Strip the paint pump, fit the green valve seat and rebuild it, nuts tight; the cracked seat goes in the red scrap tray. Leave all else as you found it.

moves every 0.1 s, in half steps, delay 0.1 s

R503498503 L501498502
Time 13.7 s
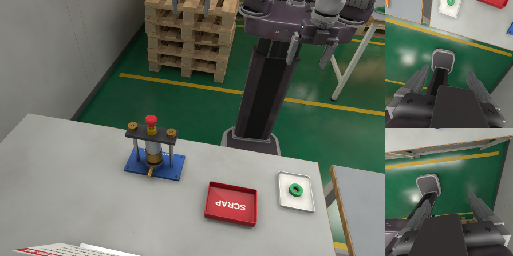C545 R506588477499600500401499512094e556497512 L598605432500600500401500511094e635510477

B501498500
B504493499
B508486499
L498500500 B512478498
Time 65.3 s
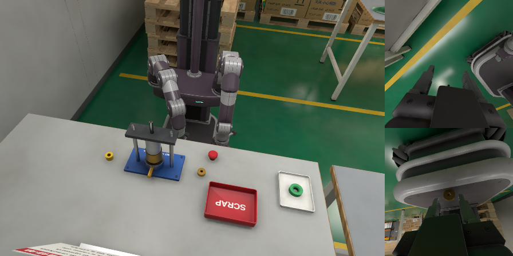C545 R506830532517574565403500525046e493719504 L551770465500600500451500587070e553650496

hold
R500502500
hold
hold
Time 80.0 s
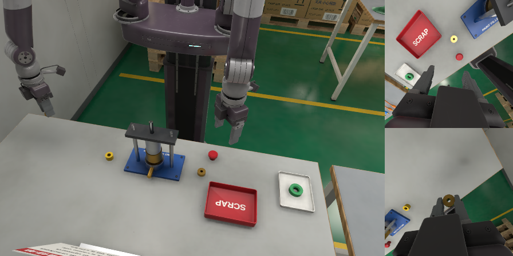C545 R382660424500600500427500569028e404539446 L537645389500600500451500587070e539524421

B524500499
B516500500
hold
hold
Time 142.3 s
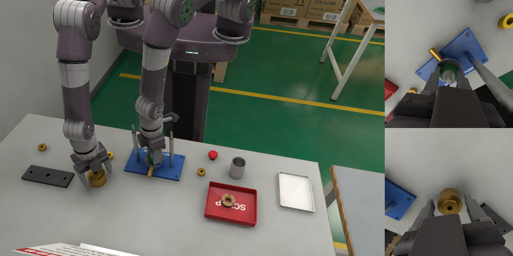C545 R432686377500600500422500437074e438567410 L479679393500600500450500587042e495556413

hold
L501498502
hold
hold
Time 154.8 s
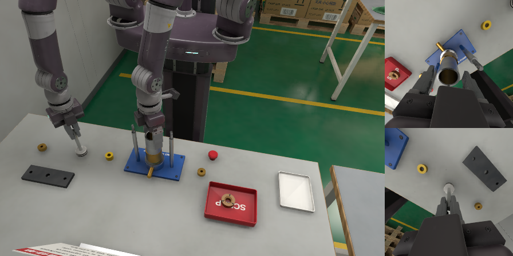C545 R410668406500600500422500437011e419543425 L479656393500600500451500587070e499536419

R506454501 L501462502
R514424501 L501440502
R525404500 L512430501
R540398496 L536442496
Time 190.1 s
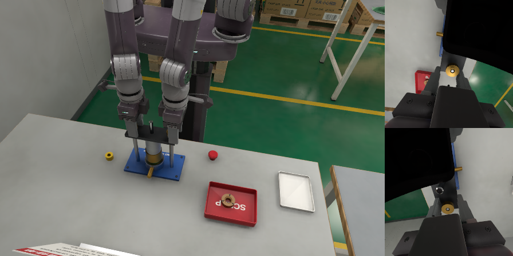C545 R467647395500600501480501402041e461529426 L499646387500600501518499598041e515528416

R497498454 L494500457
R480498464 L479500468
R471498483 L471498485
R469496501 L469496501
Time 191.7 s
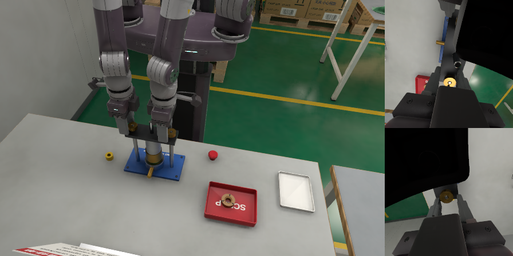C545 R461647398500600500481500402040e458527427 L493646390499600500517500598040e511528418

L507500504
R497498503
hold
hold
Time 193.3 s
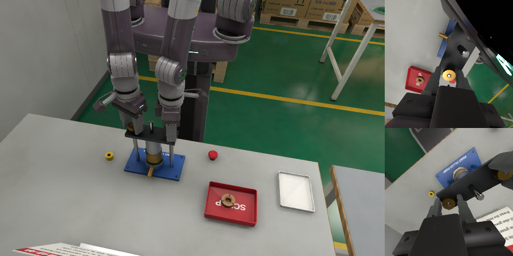C545 R462647397500600500582500443035e458527427 L495646390500600500497500600037e511527418

hold
hold
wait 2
R502498500500506500500 L500498500498504500500
R502498500500538500500 L500498500498534500500
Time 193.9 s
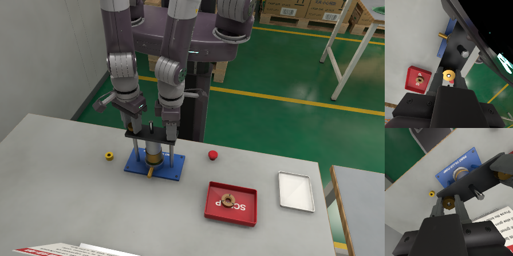C545 R462647397500600500581500441029e458527427 L495646390500600501498499600028e511527418

R502498500500574500500 L500500500500564500500
R502498500500592500500 L500500500500578502500
R502498500500596500500 L501500502500582502500
R502498500500594500500 L501500502500580502500
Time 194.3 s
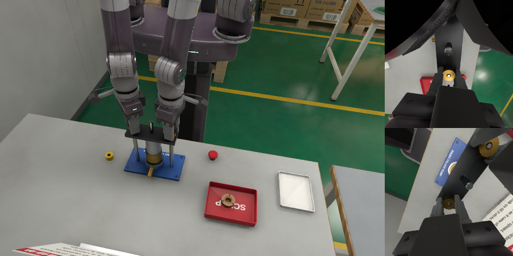C545 R462647397500600500540500409029e458527427 L495646390500600500543500590028e511528418

R502498500500594502500 L501500502500578500500
R502498500500596502500 L501500502500570500500
R502498500500596500500 L501500502500560502500
R502498500500594500500 L501500502500556502500
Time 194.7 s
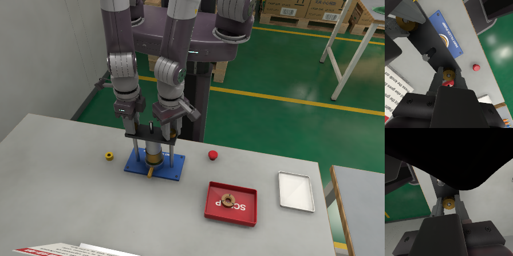C545 R462647397500600500471500404029e459527427 L494646390500600500584499554028e511528418

R502498500500594500500 L501500502500556500500
R502498500500596500500 L501500502500556500500
R500498500500594500500 L503500503500552502500
R500498500500580500500 L503500503500532500500
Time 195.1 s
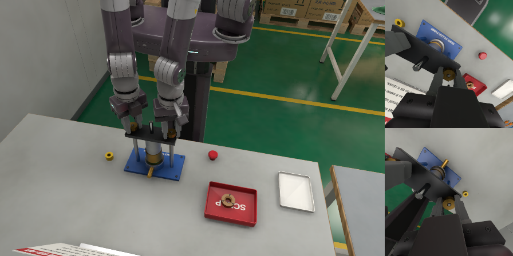C545 R462647397500600500417500445029e458527427 L494647390500600500599500516028e511528418

R502498500500566500500 L503500503500512500500
R502498500500560502500
R500498502500558502500
R501498502498558500500
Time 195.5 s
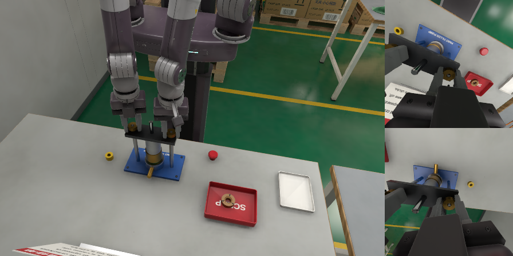C545 R462647397500600500400500491029e459527427 L494647390500600500600500508028e511528418

R501498502498554500500
R501498504500536500500
hold
R501498502
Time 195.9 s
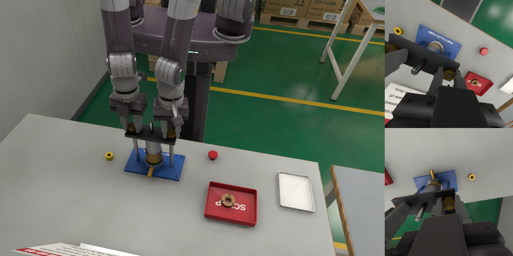C545 R462647397500600500402500520029e458527427 L494647390500600500600500507028e511528418

hold
L501498502500500500500
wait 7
R501498502500502500515 L501498502500500500516
hold
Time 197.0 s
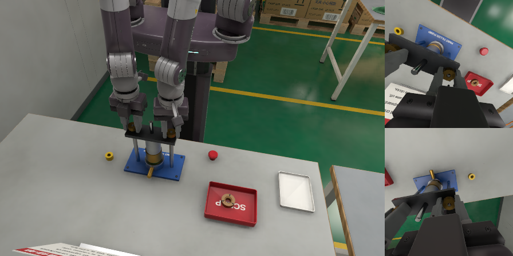C545 R462647397500600500402500521041e458527427 L494647390500600500600500507030e511528418

L503498503500502500500
hold
hold
L500500502
hold
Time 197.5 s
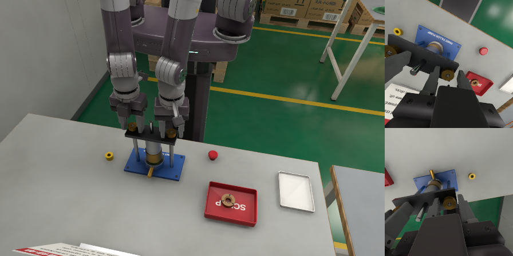C545 R463647397500600500402500521044e458527427 L495646390500600500600500507044e511528418

R500490502 L501488502
R500474502500498500500 L501474502
R493454504500496500500 L513454507500496500500
R480438507500494500500 L530434513500490500500
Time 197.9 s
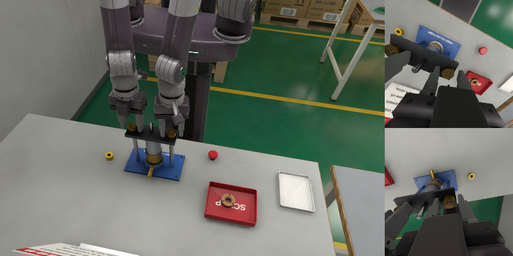C545 R462645397500600500402500521044e458525429 L495644390500600500600500507044e512526420

R456452510500490500500 L554434522500486500500
R433486512500488500503 L579454530500484498512
R423526512500486500500 L591486531500484498500
R423558510500486502500 L595512532500482498500
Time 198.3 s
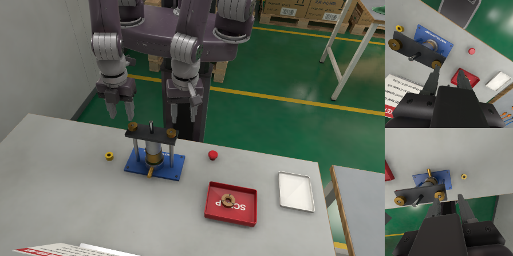C545 R453637399501600500401501514047e452519434 L506632394500600500599500516053e521515427

R436580509501486502500 L587540530500482498500
R453592507500484502500 L574564526500482498500
R468600506500484502500 L558582523500482498500
R478602505500484502500 L543592519500482498500
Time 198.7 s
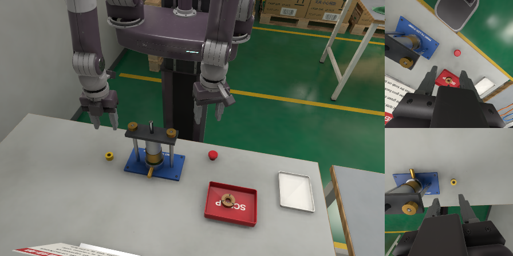C545 R440652401500600500400500503047e443530426 L524640400500600500596500528056e530517424

R484602504498486501500 L530598513498482500500
R491602504498488501500 L520602509498482500500
R495582503498492500500 L513600507500484500500
R499556504498494500500 L507598506500486500500
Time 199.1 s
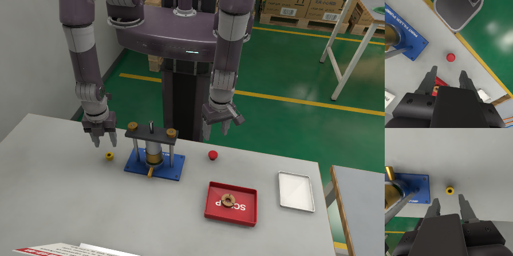C545 R436677401500600501400500492047e439553416 L531664403500600501591500542056e532540409

R499532504 L505580505498488500500
L503554505
L501530504498496500500
hold
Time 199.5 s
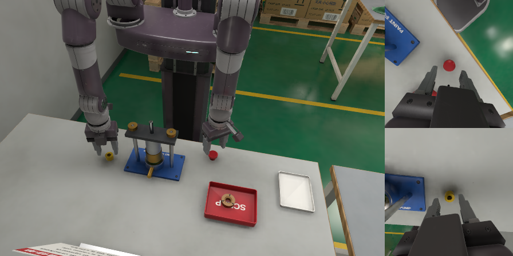C545 R436682401500600500400500490047e439557416 L532679403500600501588499548056e531551405

hold
hold
hold
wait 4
R499508506
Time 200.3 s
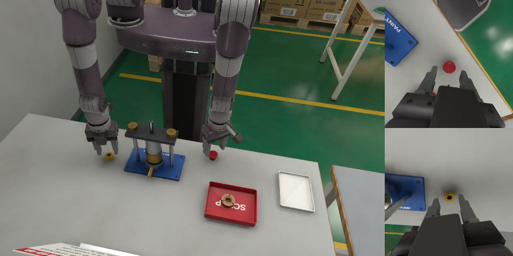C545 R436682401500600500400500490047e439557416 L532680403500600500587500549056e531553404

R498516508
R498524508
R499526504
R500522502
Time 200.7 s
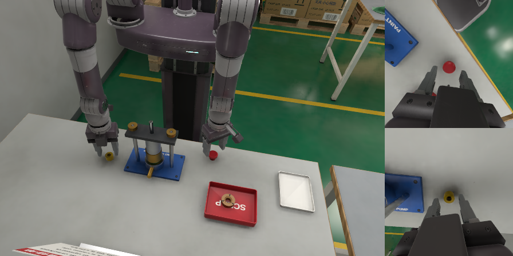C545 R436686402500600500400500490047e438560415 L532680403500600500587500549056e531553404

R500516502
R500508502
hold
hold
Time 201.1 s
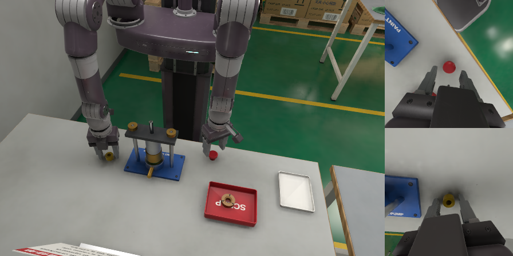C545 R436690402500600500400500490047e438564415 L532680403500600500587500549056e531553404

hold
hold
R502498500502500500460
R502498500502500500460
R501498502500500500460
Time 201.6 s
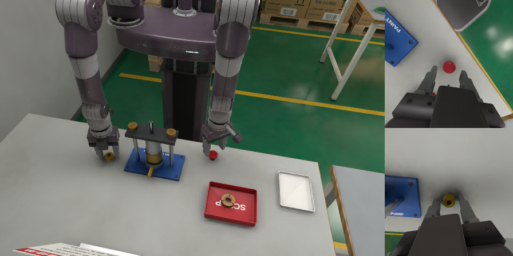C545 R436690402500600501400500490047e438564414 L532680403500600500587500549056e531553404

R500496502
R500482502500500500465
R500464502
R502434500500496500500 L500498502
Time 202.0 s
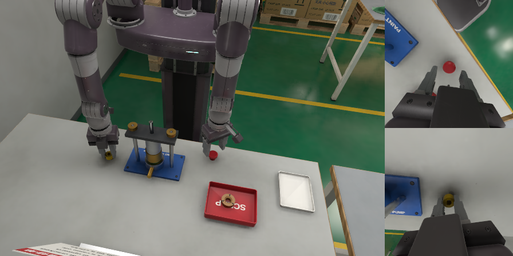C545 R436687402500600501400500490026e438562415 L532680403500600500587500549056e531553404

R504410501500492500500
R510396500500490500500
R515390499500490500500
R523390497502488500500
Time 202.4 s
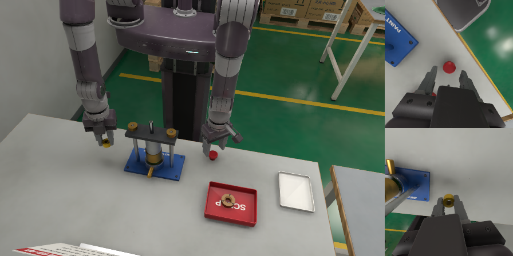C545 R437668402500600500401500484026e440546419 L531680403500600500587500549056e531553404

R534394496502486499500
R547400493502486499500
R558406492500486500500
R569414488500486500500
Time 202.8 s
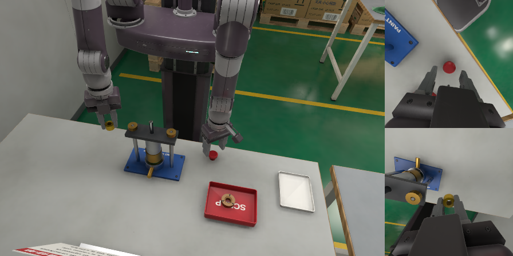C545 R447644400499600500404499474026e448523430 L531680403500600500587500549056e531553404

R578422486500486498500
R586432484502486499500
R591440483502488499500
R591454483500490498500
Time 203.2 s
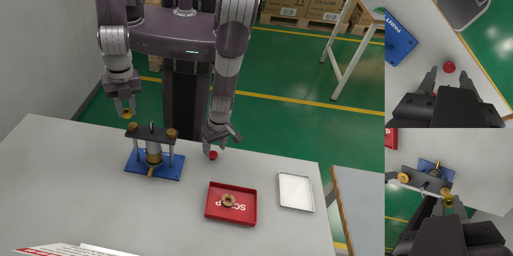C545 R462630397499600500406499465026e456516436 L532680403500600500587500549056e531553404

R584472486500490498500
R556500491
R528524497499496498500
R509530498499498498500
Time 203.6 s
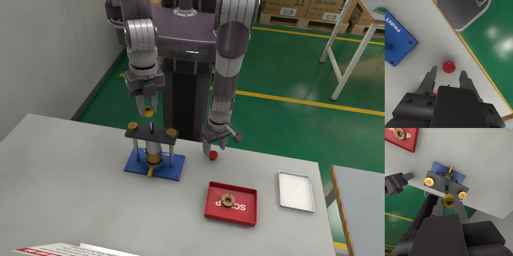C545 R476627394499600501408500460026e464516437 L532680403500600500587500549056e531553404

R501526502
R499514504
hold
hold
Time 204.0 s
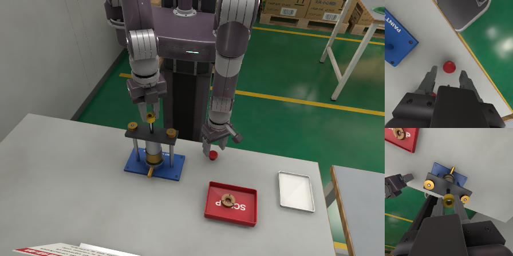C545 R477632394500600500409500459026e465519434 L532680403500600500587500549056e531553404

hold
hold
R499506504 L499510504
R501514504 L501520506
R501518504 L501530504
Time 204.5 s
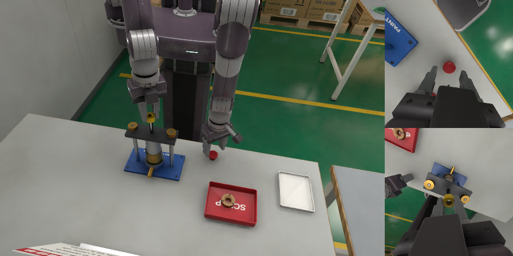C545 R477632394500600500409500459026e465519434 L532681403500600500587500549056e531554404

R500516502 L500534502
R500510502 L500528502
L500518502
L500508502
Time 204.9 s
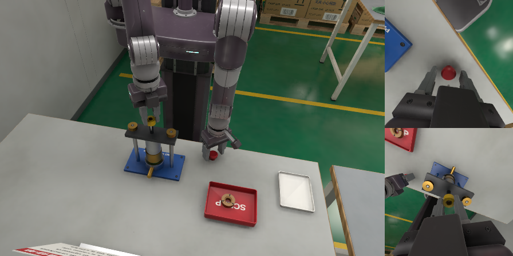C545 R477636394500600501409500459026e466521432 L532688404500600500587500549056e531561402

L500502502
hold
hold
hold
R498512501
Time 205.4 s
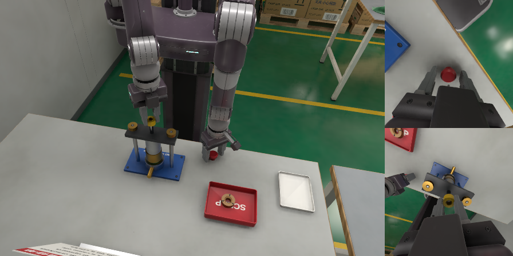C545 R477636394500600500409500459026e466521432 L532689404500600500587500549056e531562402

R498528501
R500540502
R500544502
R500534502
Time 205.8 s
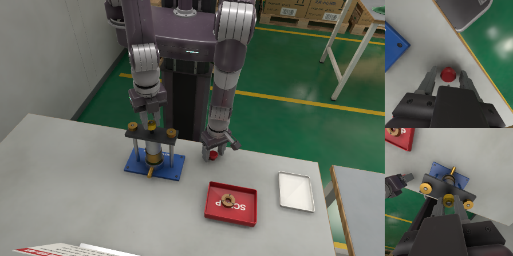C545 R477643394500600501409500459026e467527429 L532689404500600500587500549056e531562402

R498522501
hold
hold
hold
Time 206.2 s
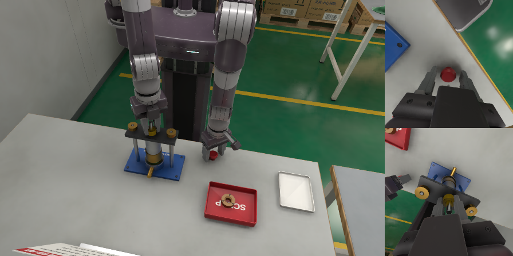C545 R477646394500600500409500459026e467529427 L532689404500600500587500549056e531562402

hold
hold
R500498502
hold
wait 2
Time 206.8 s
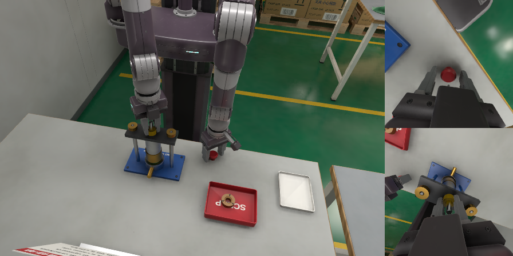C545 R477647394500600501409500459026e467529428 L532689404500600500587500549056e531562402

R498500501500500500520 L498498501500502502460
R498502500 L498498501500502502460
L498498501498500500465
R500496502 L500496502
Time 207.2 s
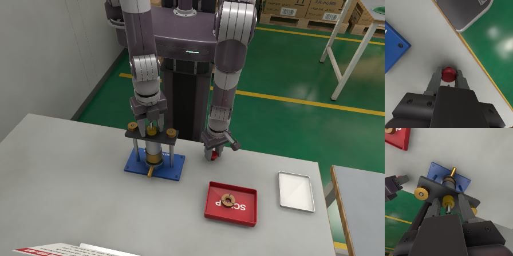C545 R477647394500600501409500459046e467529427 L531689404500600500587500548035e531562402

R499480504 L500484502
R495462505 L498468501500498500500
R475438510 L494440501500494500500
R451422517500500500540 L487418501500490500500
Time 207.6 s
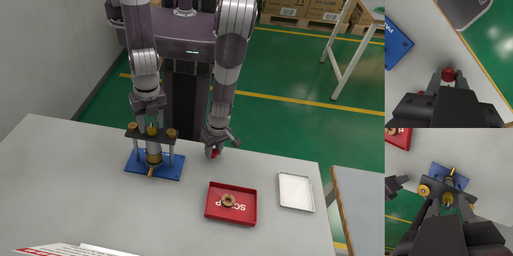C545 R475639394500600500409500459046e465523431 L531682403500600499586501550035e531555404

R424428523500500500540 L476406498502488500500
R405444528500500500540 L464404495502486500500
R396458530500500502512 L454408493500486498500
R392466529 L445412490500484500500
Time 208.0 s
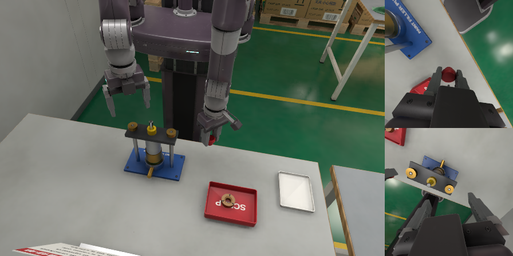C545 R459627399501600500409500459094e456514438 L526664402500600499582501558035e528540409

R392472529 L438420491502484500500
R392476529e471490518 L433422490502484500500e465440533
R394480529 L427426486502482500500
R400482531 L423430485502482500500
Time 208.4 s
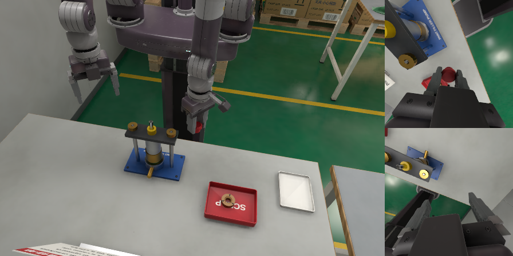C545 R434621406500600500409500459094e442508447 L510645399500600499573500569035e519521421

R422486524 L421434487502484500500
R449490516 L419434486500484502500
R475494508 L419438486500484502500
L417442484501486502500
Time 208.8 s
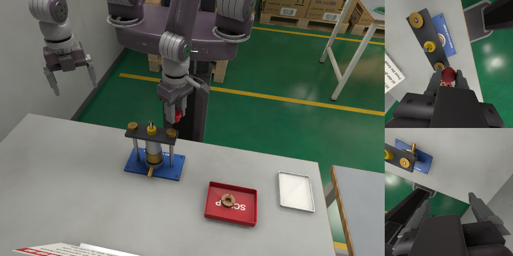C545 R422619409500600500409500459094e437507450 L495632396500600499565500576035e515516426

L425454486502490500500
L435470488500490500500
L458498494
L482522500500498502500
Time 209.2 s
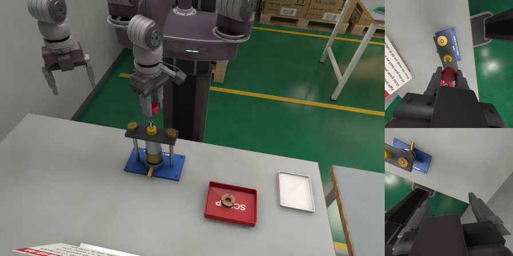C545 R421619409499600500409499459094e437507450 L480624393501600500559500581035e510515429

L496528501
L502522500
L504512501
hold
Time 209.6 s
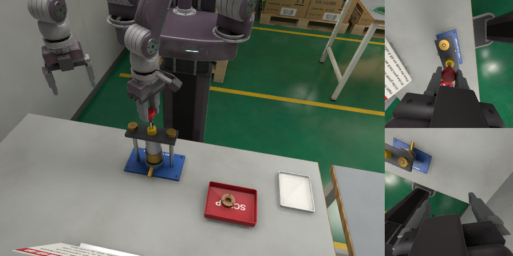C545 R422619409499600500409499459094e437507450 L478630393500600500558500581035e507518427

hold
hold
hold
Re502510509 L503504503e503510503
L503510503
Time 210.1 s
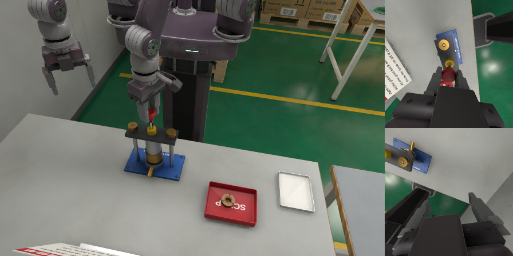C545 R421620409499600500409499459094e437508450 L478631393500600500558500581035e507519427

L503514503
L503514503500498500500
L503518503
L502514500
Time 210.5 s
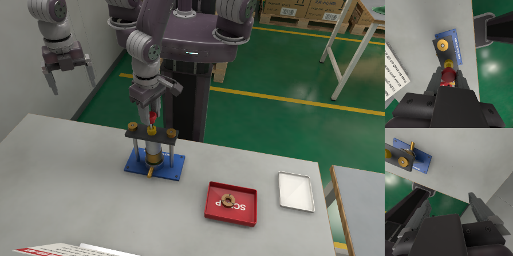C545 R421619409499600500409499459094e437508451 L479634393500600500558500582035e506521427

hold
hold
hold
hold
hold
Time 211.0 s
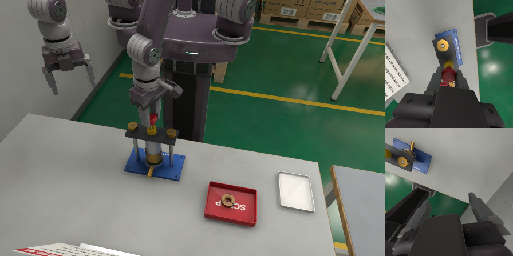C545 R421619409499600500409499459094e437508451 L479635393500600500558500582035e506522426

L501506502
L501514502
L501516502
L501518502
hold
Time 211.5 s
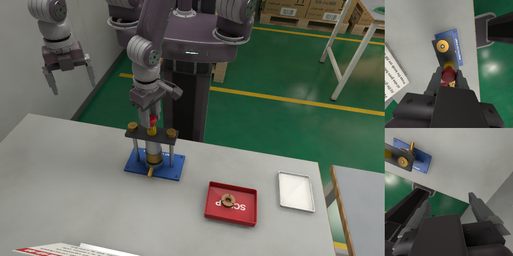C545 R422619410499600500409499459094e437508451 L479636393500600500558500582035e505523425

L502518500
hold
hold
hold
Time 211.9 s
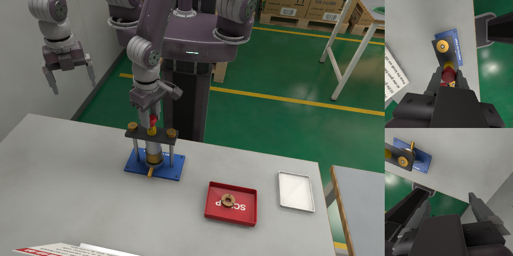C545 R422619410499600500409499459094e437508451 L479637393500600500558500582035e505523425

L503506503
L503492503
L502468500
L500448500
L501450504
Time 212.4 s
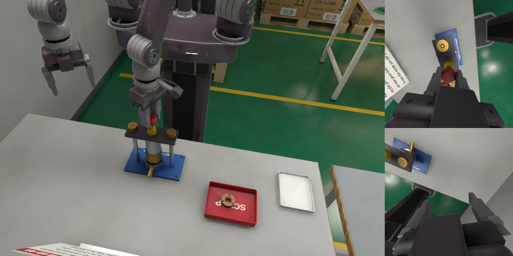C545 R421620409499600500409500459094e437508451 L479633393500600500558500582035e507520427

L501462504
L502476500
L502486500
L502492500
